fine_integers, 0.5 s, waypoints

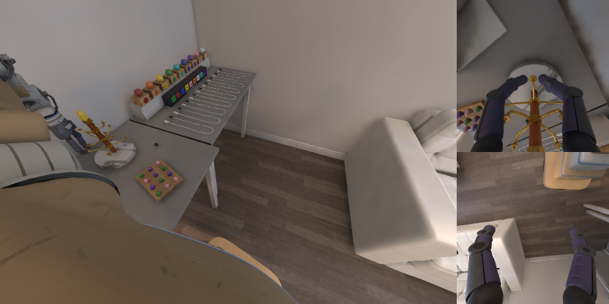R 340 -375 302, 0 0 -100, 0 100 0, 126, tips 0 -74 146, 0 74 147. L 124 785 98, 0 0 -100, 43 90 0, 18, tips 0 18 146, 0 -17 147. Base. Head 32 50. Camera 86 43 586, 54 34 -77, 53 -85 0
33953,-37461,30228,-4,-31397,1,12610,0,-7439,14612,0,7364,14674,12366,78473,9847,6964,30630,-8,1788,0,1771,14619,0,-1678,14685,0,0,0,5591,8727

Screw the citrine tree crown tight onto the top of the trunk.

33946,-37461,30233,-4,-31401,-16,12610,0,-7436,14613,0,7360,14675,12368,78408,9827,6831,30666,-26,0,0,199,14174,0,357,13949,0,3,-3,5572,8732
